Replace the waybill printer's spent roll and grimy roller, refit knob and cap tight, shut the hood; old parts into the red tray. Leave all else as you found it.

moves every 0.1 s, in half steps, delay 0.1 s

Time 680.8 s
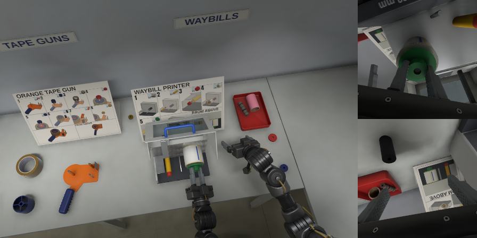C565 R559797364471571565405487472110e615787269 L514796331483500599421440487031e483783221

L502502501479500626500e482480534
L502502501478500624500
L502502501478500624500
L502502501480500624500
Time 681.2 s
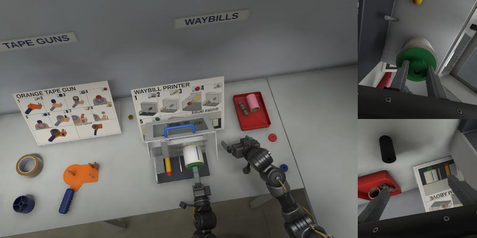C565 R559797364471571565405487472110e615787269 L514796331483500599497400500031e479779227

L500502500478500622500e495490515
L500502500482500606500e500500500
L502502501486500582500
L502502501492500548500
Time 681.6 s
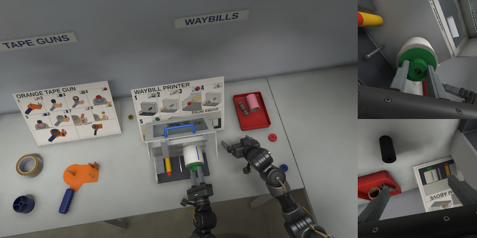C565 R559797364471571565405487472110e615787269 L514796331483500599571431512031e478778230

hold
hold
hold
L501502498498500499513
hold
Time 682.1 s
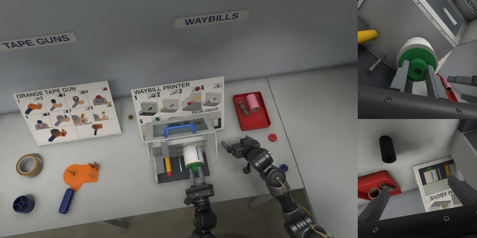C565 R559797364471571565405487472110e615787269 L514796331483500599584448514031e478777231

hold
hold
L500498500503500484500
L500500500509500456500
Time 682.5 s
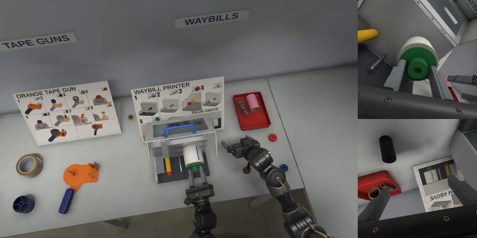C565 R559797364471571565405487472110e615787269 L514796331483501599584448515044e477777231

L500500500514500422500
L500500500517500396500
L501498498520500382500e512516470
L501500498522500378500
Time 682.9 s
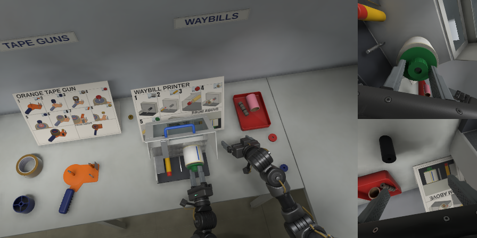C565 R559797364471571565405487472110e615787269 L514796331483500599550414509044e479780227

L500500500520500376500
L500500500521500374500
L500498500523500374500e521516471
L501500498522500376500
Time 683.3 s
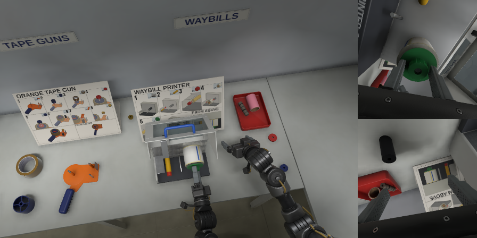C565 R559797364471571565405487472110e615787269 L514796331483500599466406495044e483784220

L500498500521502374500
L500500500520502376500
L500500500522500376500e531512471
L501500498520500376500
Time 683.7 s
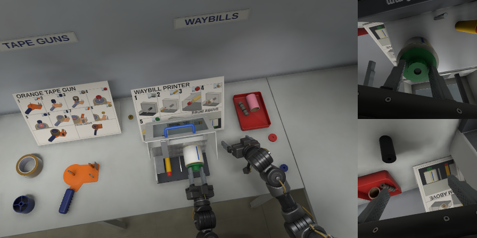C565 R559797364471571565405487472110e615787269 L514796331484500599407468485044e489787214

L500498500520500376500
L498500499522500376500
L500500500523500374500e540506476
L501500498520500376500
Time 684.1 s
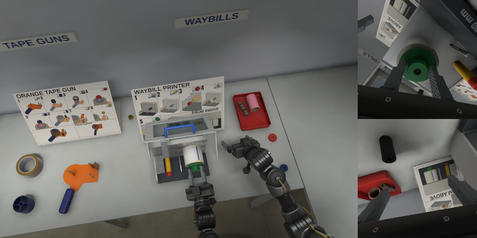C565 R559797364471571565405487472110e615787269 L514796331483500599416553486044e497789208

L503498499520502376500
L500500500522500376500e543502479
L500500500522500376500
L500500500520500376500e529498489
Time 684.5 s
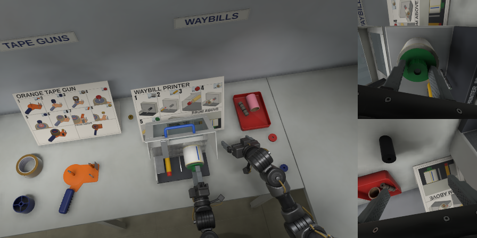C565 R559797364471571565405487472110e615787269 L514796331483500599488599498044e505790203

L499500497519500386500e511498493
L498500499517500404500e500500500
L498500499512500434460e496500501
L499500502507500468460
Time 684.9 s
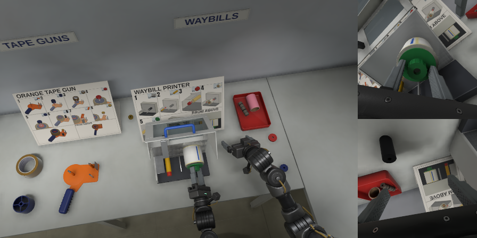C565 R559797364471571565405487472110e615787269 L514796331483500599563577510044e509789202

L501500503501500492460
L502500501500500500460
hold
hold
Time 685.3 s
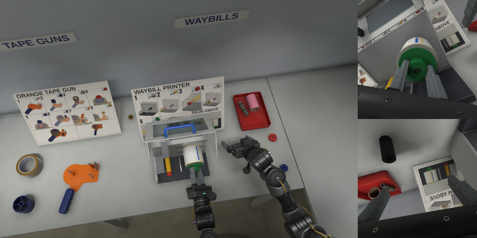C565 R559797364471571565405487472110e615787269 L514796331483500599573568513032e509789202

L502500501497500516500
L502500501491500544500
L502500501485500578500
L502500501483500604500e454500518
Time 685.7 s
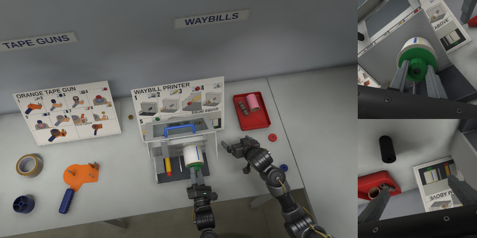C565 R559797364471571565405487472110e615787269 L514796331483500599564576511032e508789203

L502500501480502618500
L502500501479502626500
L502500501479500626500
L502500501477500626500e454492528
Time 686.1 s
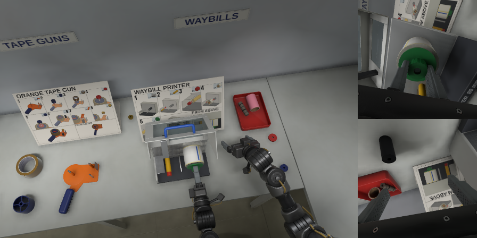C565 R559797364471571565405487472110e615787269 L514796331483500599491600499032e499789206

L502502501477500626500
L502502501479500626500
L502502501477502626500e462488531
L502502501477500627500
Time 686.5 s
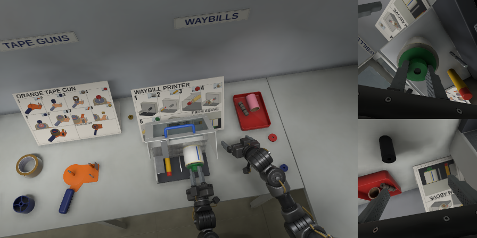C565 R559797364471571565405487472110e615787269 L514796331483500599418556486032e491787212

L503502499478500628500e465484534
L503502499478500628500
L503502499477500626500
L503502499477500626500e475482534
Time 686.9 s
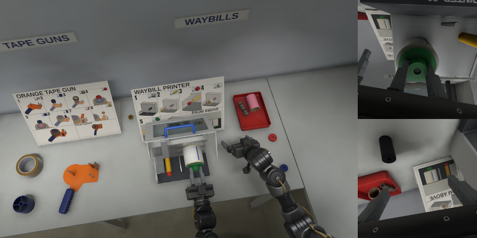C565 R559797364471571565405487472110e615787269 L514796331483500599406470484032e484784219

L501502498477500626500
L501502498478500628500
L501502498478500628500e484480535
L501502498479500626500
